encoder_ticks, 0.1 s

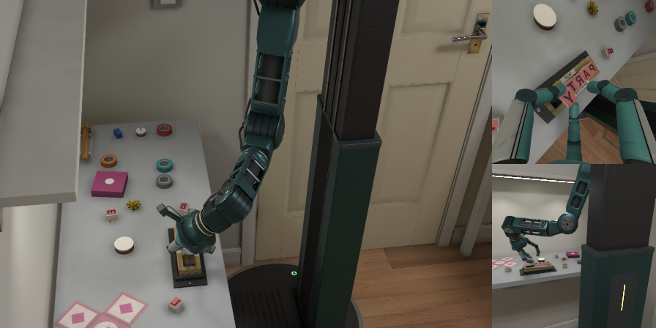R joints -65 12 82 -43 -86 -153, 324 229 87, 10 -57 -82, -91 -38 15, 37, tips 0 -24 152, 28 16 153, -20 12 153. Torso joints 796. Base. Camera 422 1397 1258, -15 -77 -62, -99 17 3
1310,2184,2979,1559,1066,306,37,0,-24,152,28,16,153,-20,12,153,796,0,0,2048

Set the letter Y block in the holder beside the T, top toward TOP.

1312,2182,2978,1562,1071,309,22,0,-20,151,29,16,153,-14,8,151,796,0,0,2048
